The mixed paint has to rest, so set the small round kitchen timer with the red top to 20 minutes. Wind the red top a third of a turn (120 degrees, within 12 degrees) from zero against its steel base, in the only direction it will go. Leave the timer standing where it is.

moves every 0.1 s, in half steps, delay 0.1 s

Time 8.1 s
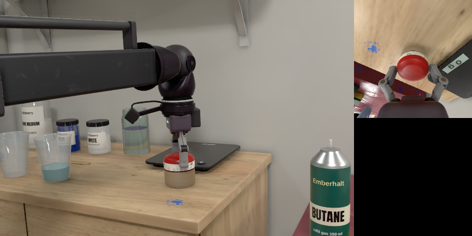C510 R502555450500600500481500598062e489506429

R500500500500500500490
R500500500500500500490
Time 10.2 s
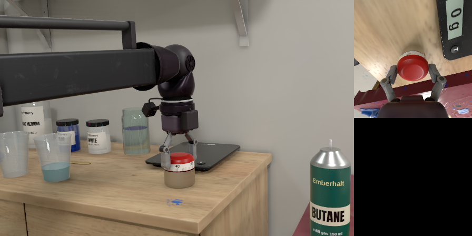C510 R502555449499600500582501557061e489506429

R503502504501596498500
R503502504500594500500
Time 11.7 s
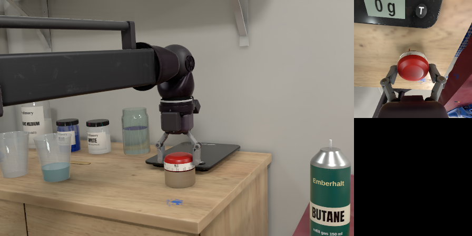C510 R502555450499600500594501465066e489506429

hold
hold
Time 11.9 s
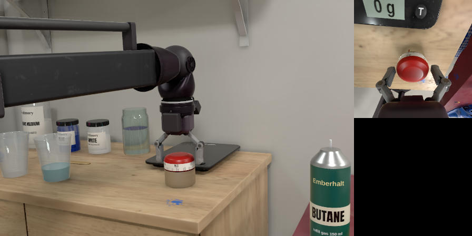C510 R502555450499600500594501465070e489506429

R500500500506500497500
R502498501516500493500
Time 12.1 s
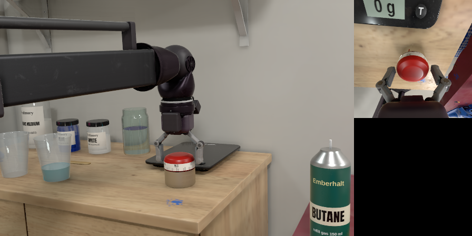C510 R502555450500600502594500465070e489506428

R501496498525500489500
R501492498532500488500
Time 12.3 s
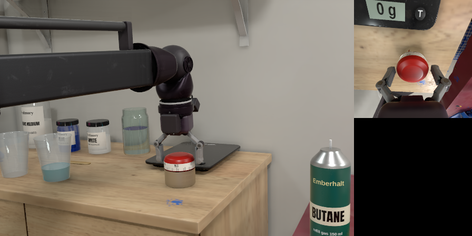C510 R502554450504599511594500466070e487506424

R497488496535500487500
R498482492536500486500
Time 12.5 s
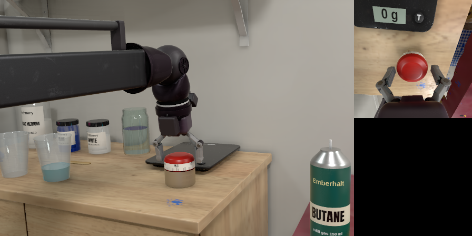C510 R502553450509597523594500465070e484506417

R494478483536500486500
R491474475535500487500
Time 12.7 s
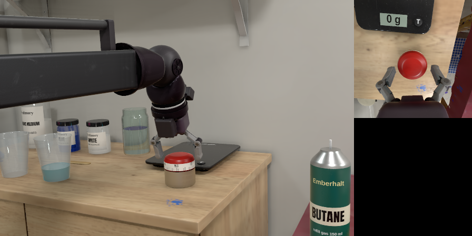C510 R501551448514592536594499465070e481506410

R487470465535500487500
R485468457535500487500
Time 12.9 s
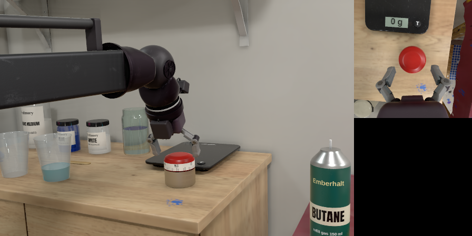C510 R500548444518586547594500465070e477506401

R481464448535500487500
R478460442535500487500
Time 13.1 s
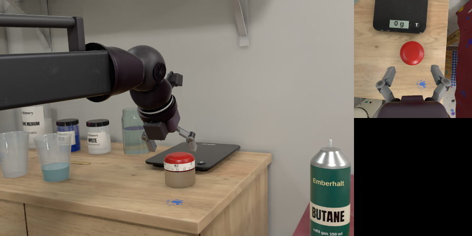C510 R498544439522579558594500465070e473506390

R479460440532500488500
R480466445526500490500
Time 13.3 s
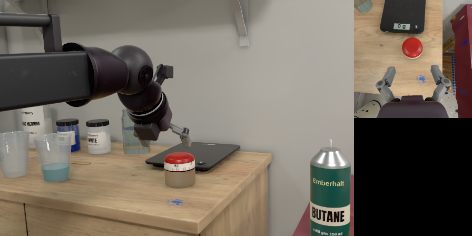C510 R495540432525570567594499465070e469506379

R487478463517500494500
R494490485
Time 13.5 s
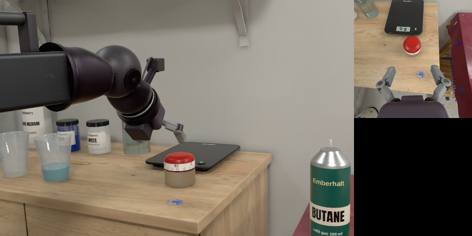C510 R494538428527565571594499465070e467506375

hold
hold
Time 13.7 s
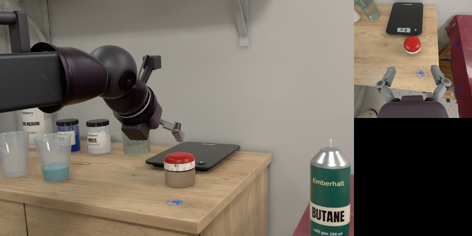C510 R494537427527564572594499465070e466506372

hold
hold
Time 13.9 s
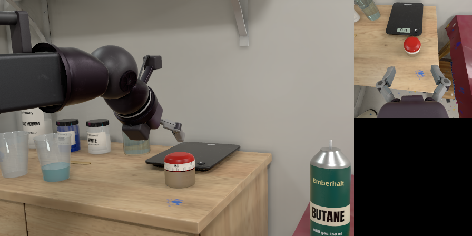C510 R494537428527564572594499465070e466506372

hold
hold
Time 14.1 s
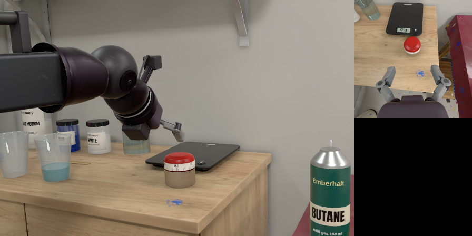C510 R494537428527564572594500465070e466506372

hold
hold
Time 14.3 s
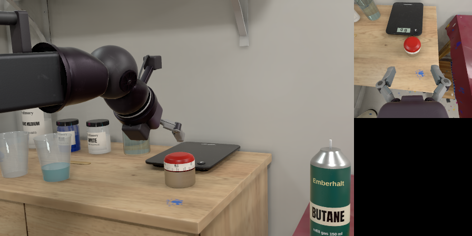C510 R494537428527564572594500465070e466506372

hold
hold
